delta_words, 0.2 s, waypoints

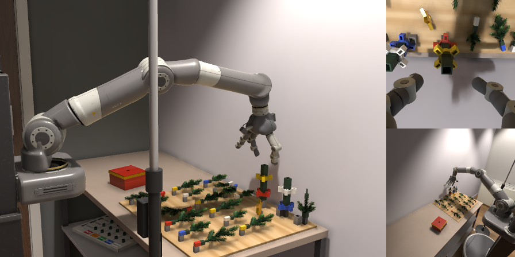R 277 454 1661, 15 97 21, -55 -9 83, 76, tips 0 -55 176, 30 121 160, 0 44 178, -30 123 159. Base. Camera 1436, 0 21 98, 100 -1 0

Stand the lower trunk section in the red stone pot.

R right 4 down 12 near 2 tipright 1 close 20t500511500i500504497m500488500r500502499 B500500500
